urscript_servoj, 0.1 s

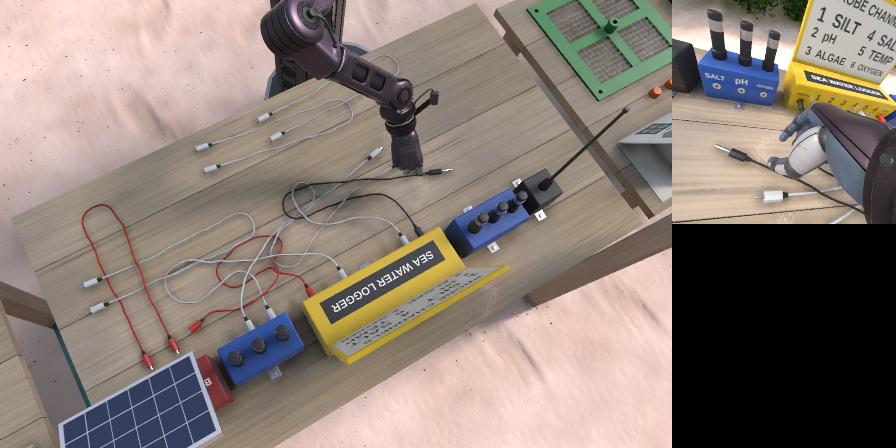R joints -13 111 -22 125 -145 43 -46, 410 -398 83, 25 25 -93, 58 -81 -6, 15, tips 12 20 104, 13 59 105, 6 37 62, -8 34 55, -18 33 50. Torso joints 636. Base. Camera 457 -978 1231, -11 30 -95, 86 50 6
servoj([-0.2203, 1.9437, -0.3831, 2.1792, -2.5339, 0.7469, -0.7977])
rq_move(207)
set_thumb([0.012, 0.020, 0.104])
set_index([0.013, 0.059, 0.105])
set_middle([0.006, 0.037, 0.062])
set_ring([-0.008, 0.034, 0.055])
set_little([-0.018, 0.033, 0.050])
set_torso([0.636])
set_base([0.000, 0.000, 0.0000])

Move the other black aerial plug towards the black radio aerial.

servoj([-0.2246, 1.8429, -0.3892, 2.1824, -2.6984, 0.7704, -0.8129])
set_thumb([0.012, 0.020, 0.105])
set_little([-0.017, 0.033, 0.049])
set_base([0.000, 0.000, 0.0001])
